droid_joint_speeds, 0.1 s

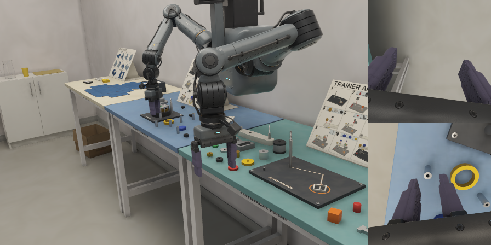R joints -28 128 2 131 -46 7 12, 334 -385 82, -1 0 -100, -73 -68 1, 30. L joints 1 113 -14 100 -74 20 17, 350 600 173, 0 0 -100, 99 13 0, 94. Torso joints 398. Base. Camera 652 1496 601, -23 -93 -30, -96 26 -7

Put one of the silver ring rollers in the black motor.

[-0.14, 0.00, 0.05, 0.00, 0.05, -0.09, 0.03, 0.68, 0.00, 0.00, 0.00, -0.01, 0.00, 0.00, 0.00, 0.00, 0.000, 0.000, 0.000, 0.00]
